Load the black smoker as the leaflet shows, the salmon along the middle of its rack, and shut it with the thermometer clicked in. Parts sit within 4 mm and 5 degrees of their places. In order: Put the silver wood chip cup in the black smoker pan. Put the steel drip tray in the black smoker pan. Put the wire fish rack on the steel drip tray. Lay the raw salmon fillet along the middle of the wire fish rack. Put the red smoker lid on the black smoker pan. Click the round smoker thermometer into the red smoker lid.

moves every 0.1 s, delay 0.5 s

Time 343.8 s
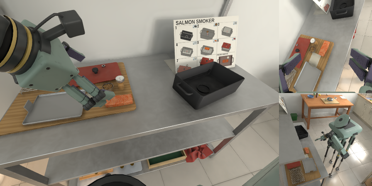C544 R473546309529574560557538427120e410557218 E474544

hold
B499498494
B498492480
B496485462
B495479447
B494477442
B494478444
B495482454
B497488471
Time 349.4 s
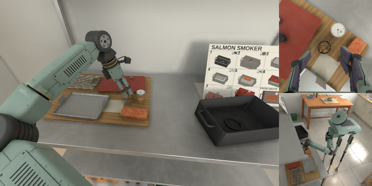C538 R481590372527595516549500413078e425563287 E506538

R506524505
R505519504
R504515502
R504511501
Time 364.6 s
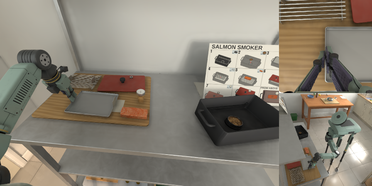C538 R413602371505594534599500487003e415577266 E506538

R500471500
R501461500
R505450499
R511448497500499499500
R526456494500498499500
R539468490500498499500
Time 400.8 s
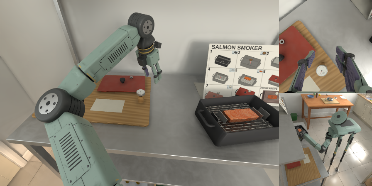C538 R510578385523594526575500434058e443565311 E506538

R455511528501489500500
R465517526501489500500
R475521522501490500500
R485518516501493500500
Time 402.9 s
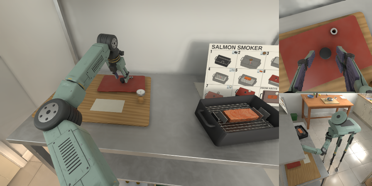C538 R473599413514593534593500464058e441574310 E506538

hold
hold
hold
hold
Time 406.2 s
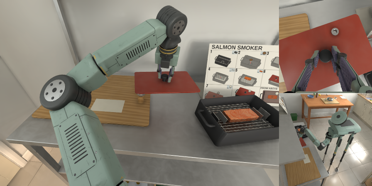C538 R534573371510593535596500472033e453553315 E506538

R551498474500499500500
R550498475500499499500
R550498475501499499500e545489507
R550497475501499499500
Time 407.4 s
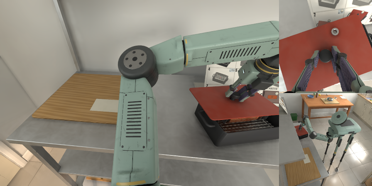C538 R596575340507593536598500478033e504539325 E506538

hold
R499498500
R499499500
R499504500
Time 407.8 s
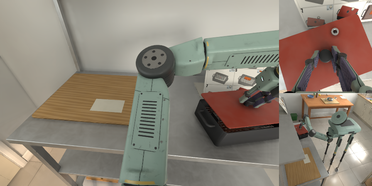C538 R604577337508593536598500479033e512539324 E506538

R500509500
R500511500
R500509500
R500508500
R500506499
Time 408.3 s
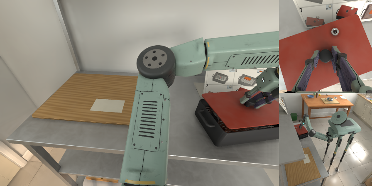C538 R604578337508593536598500479033e512540324 E506538

R499503499
hold
hold
hold
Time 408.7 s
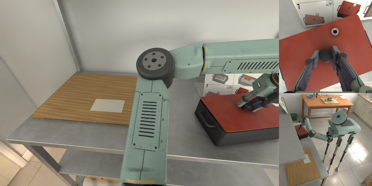C538 R604583337508593536598500479033e511542325 E506538

R500498500
hold
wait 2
R500500499500500500517
hold
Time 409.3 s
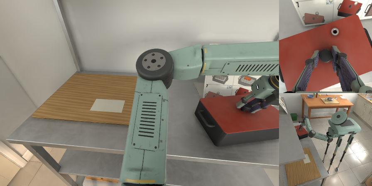C538 R604584337508593536598500479033e511542326 E506538

hold
hold
hold
hold
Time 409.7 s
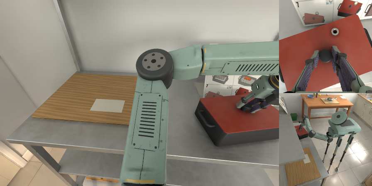C538 R604584337508593536598500479034e511542326 E506538

R500495500
R500488500
R500476500
R497468501
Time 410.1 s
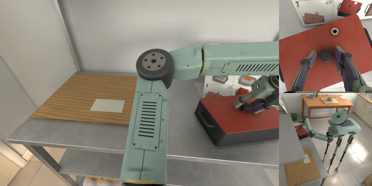C538 R604584337508593536598500479050e511542326 E506538

R488471503500502500500
R476479507500503500518
R463492512500504500500
R453501515499504500500
R449506516499504501500e449514504
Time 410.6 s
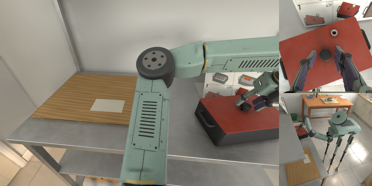C538 R604577337508593536598500479050e512538324 E506538

R447507516499504501500
R447507516499505501500
R446507517499505501500
R447507517499504501500
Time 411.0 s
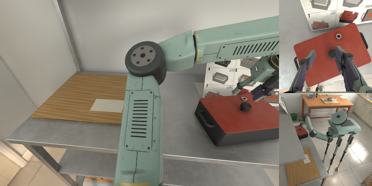C538 R593570340510593536597500474061e497538324 E506538

R447507516499504501500e454522490
R447507516499504501500
R446507517499504501500
R446506517500504501500e456508474
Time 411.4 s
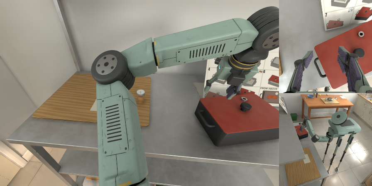C538 R570573347512593534595500467068e475545323 E506538

R446507516500505501500e458506471
R448506515499505500500
R448507516499504500500
R446507517499504501500
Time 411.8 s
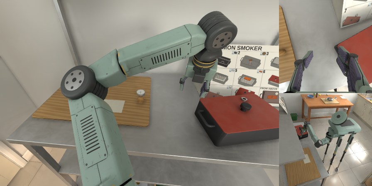C538 R548575353514594532592500462068e456554317 E506538

R448506516499504501500
R454505514499504501500e479504476
R461505512500504501500e482500477
R472503508500504500500e489500485
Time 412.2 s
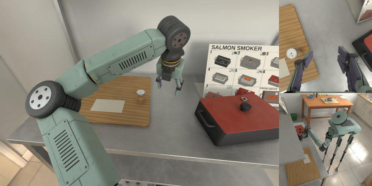C538 R526578360516594531589500455068e440560306 E506538

R482502505e494504493
R492501503
R498500501500500501500
R500500500
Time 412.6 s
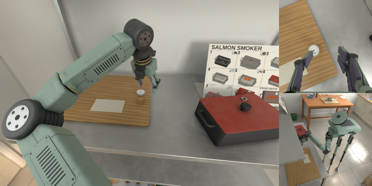C538 R505581366517594529586500450068e431563297 E506538

hold
R500501500
R501505501500499500500
R503510503500498500500
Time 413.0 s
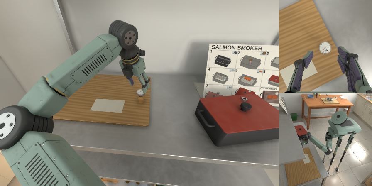C538 R498581368518594528585499447068e429564295 E506538

R504518505500497500500
R505523507
R505523507
R504519506
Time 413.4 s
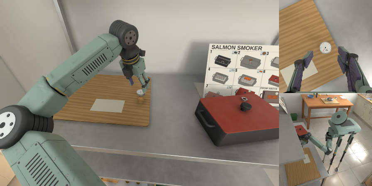C538 R498582368517594528585500447068e429564295 E506538

R503513504
R502510503
R501506501
hold
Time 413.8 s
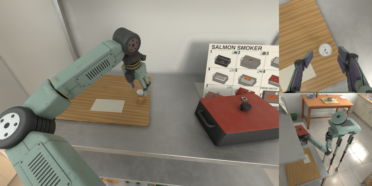C538 R500589370517594528587500450068e430568296 E506538

hold
R500499501501500500464
hold
R500500500
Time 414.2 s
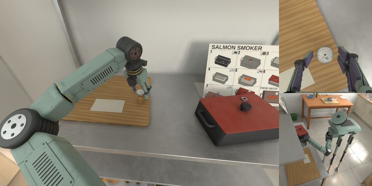C538 R501595372517594528587500450068e430570297 E506538

hold
hold
hold
hold
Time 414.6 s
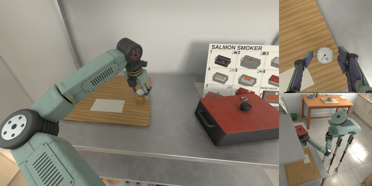C538 R501595372517594529586500450065e430570297 E506538

hold
hold
hold
R500494500
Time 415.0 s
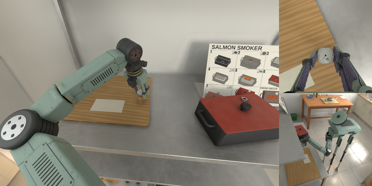C538 R501595372517594529587500450042e430570297 E506538

R500487500
R500479500
R500474500
R500469500
R501465500
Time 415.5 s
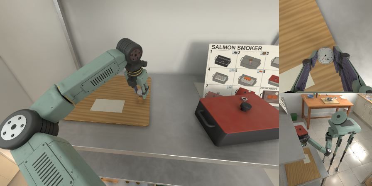C538 R501595372517594529587500450042e430570297 E506538

R507460499500499500500
R516456497
R530462494500498500500
R542474492500497500500
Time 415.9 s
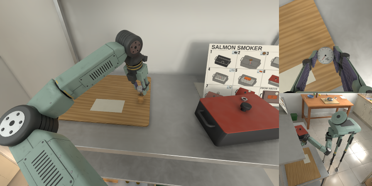C538 R501586372517594529587500450042e432564298 E506538

R549488491501497500500e526482518
R553495491501497500500e528486519
R555500490500497500500
R553500490500497500500
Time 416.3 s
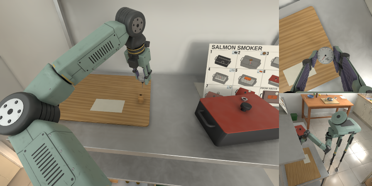C538 R506569371517594529587500451042e438553301 E506538

R554500490500498499500
R554500490500498499500
R554500491500497499500e540496521
R555499490e544502524
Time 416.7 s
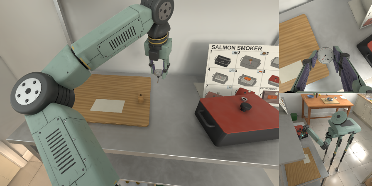C538 R526564368514594531589501455042e450545308 E506538

R554500490500498500500e545499519
R552500490501497500500e545492511
R553500490501497500500
R554500490501497499500e549499510
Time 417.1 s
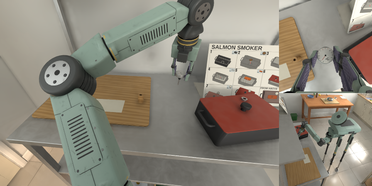C538 R549564364513594530591501458042e465540316 E506538

R554499490e552505510
R555501490500498499500e553504506
R554503490500497500500e552500500
R552505491501497500500
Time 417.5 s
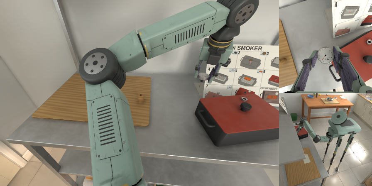C538 R572564360512594531593501462042e485538322 E506538

R545508492501497499500
R538510493501498499500
R524509496501498499500
R515506498
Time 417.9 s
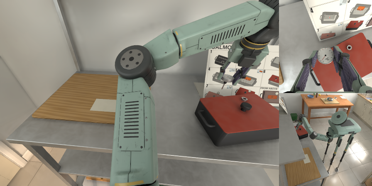C538 R594564356511594531594500466042e507539325 E506538

R507503499
hold
hold
hold
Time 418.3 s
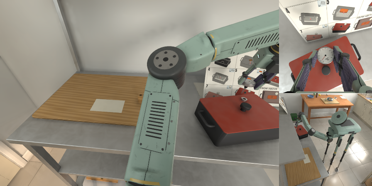C538 R612568353510594532595501469042e522540323 E506538

R500505501
R500513501
R500521501
R499525500
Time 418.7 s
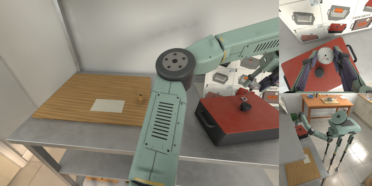C538 R615569352510594533595500470042e524540323 E506538

R500522500
R500516500
R500512500
R500511500
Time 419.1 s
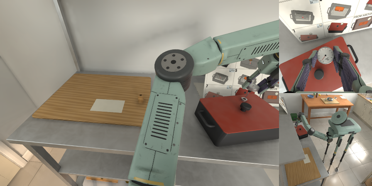C538 R615574353510594533595500470042e523542324 E506538

R500509500
R500508501
R500509501
R500512501
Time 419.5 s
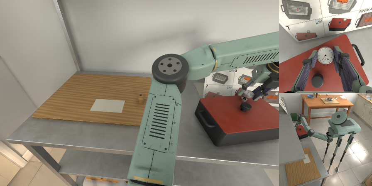C538 R615582353510594533595500470042e521546326 E506538

R500513501
R501512502
R501509502
R501505501
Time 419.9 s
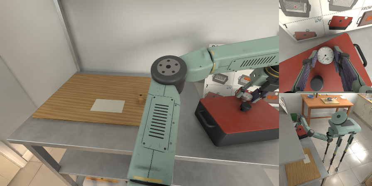C538 R615584353511594533595500470042e521547327 E506538

R500501501
R500497500
hold
R500496500
hold
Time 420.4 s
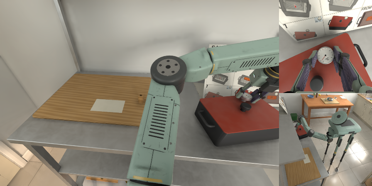C538 R615584353511594533595500470042e521547327 E506538

hold
hold
R500500500
hold
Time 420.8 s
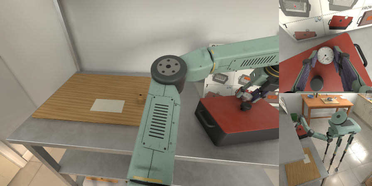C538 R615584353510594532595500470042e521546326 E506538

hold
hold
hold
R500498500500500500518
hold
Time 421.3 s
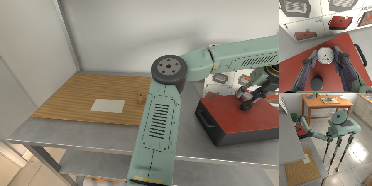C538 R615584353510594533595500470042e521546326 E506538

R500499499
hold
hold
hold
hold
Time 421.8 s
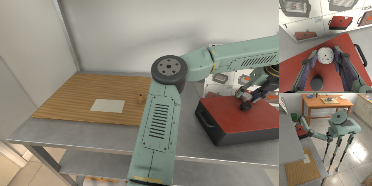C538 R615583353510594532595500470048e521546326 E506538

hold
R500494500
R500486500
R499476498
R499468495500500500530
R497460490
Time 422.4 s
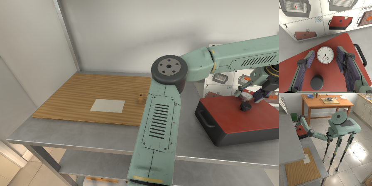C538 R615583353510594532595500470060e521546326 E506538

R495456485
R495460484
R496467486
R497476490
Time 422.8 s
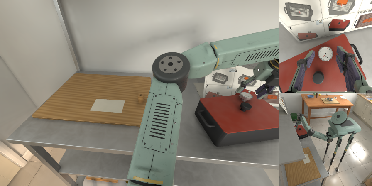C538 R615574352510594532595500470061e522542324 E506538

R498484494
R499493498
R500498499
hold
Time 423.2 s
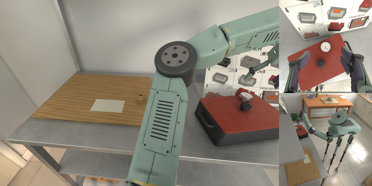C538 R613558346510594532595500470090e523534319 E506538

hold
hold
hold
hold
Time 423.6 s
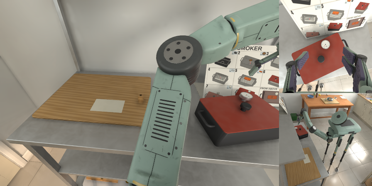C538 R612554344510594532595500470090e524532318 E506538

hold
hold
hold
hold
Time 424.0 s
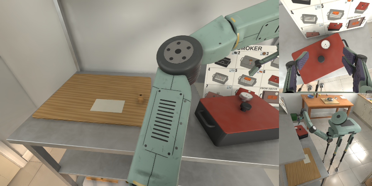C538 R612554344510594532595500470090e524532318 E506538

hold
hold
hold
hold
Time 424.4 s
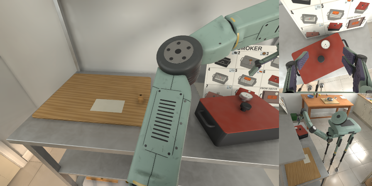C538 R612554344510594532595500470090e524532318 E506538

done
